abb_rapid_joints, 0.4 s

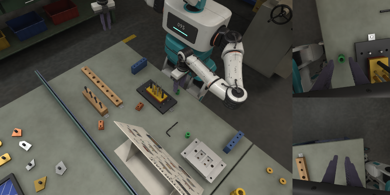R joints 98 90 -75 115 100 -110 -48, 331 -441 194, 1 0 -100, -97 26 -1, 22. L joints 81 42 -87 142 84 -94 10, 259 138 57, 0 0 -100, 100 1 0, 46. Torso joints 360. Base. Camera 893 542 983, -39 -42 -82, -74 67 1
T_ROB_R: MoveAbsJ [97.9,89.5,-74.8,114.6,100.1,-110.3,-48.0], vmax, fine, tool0;
T_ROB_R: g_MoveTo 22.0;
T_ROB_L: MoveAbsJ [81.3,42.5,-86.5,142.2,84.4,-93.6,9.7], vmax, fine, tool0;
T_ROB_L: g_MoveTo 45.9;
Set_torso [360.0];
Set_base [0.0,0.0,0.0];

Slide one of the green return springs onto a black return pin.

T_ROB_L: MoveAbsJ [79.5,43.1,-88.3,141.9,81.1,-92.6,8.9], vmax, fine, tool0;
